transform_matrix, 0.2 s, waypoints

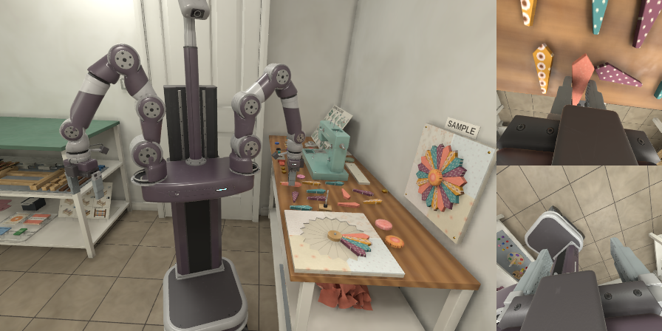R 92 -393 128, 1 0 -100, -56 -83 0, 94. L 33 427 47, 0 0 -100, 93 -36 0, 24. Base. Camera 1017 -108 576, -88 29 -38, 30 95 3
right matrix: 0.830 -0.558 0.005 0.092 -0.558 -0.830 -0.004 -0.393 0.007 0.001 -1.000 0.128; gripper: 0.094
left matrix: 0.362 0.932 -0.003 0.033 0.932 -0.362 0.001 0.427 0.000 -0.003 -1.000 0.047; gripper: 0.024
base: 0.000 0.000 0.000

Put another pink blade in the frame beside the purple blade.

right matrix: 0.830 -0.558 0.005 0.092 -0.558 -0.830 -0.004 -0.393 0.006 0.000 -1.000 0.128
left matrix: 0.442 0.897 0.001 0.066 0.897 -0.442 -0.007 0.419 -0.006 0.004 -1.000 0.067; gripper: 0.018
